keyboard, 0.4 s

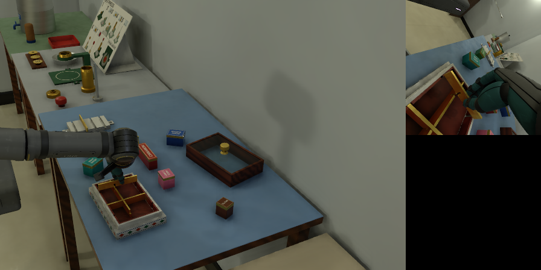R -198 711 983, 15 98 16, -51 -7 86, 0, tips 13 33 105, 20 45 105, 6 44 106. Base. Camera 771, 2 50 87, 100 -3 0

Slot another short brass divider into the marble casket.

> a1 f1 w1 k1 q3 l1
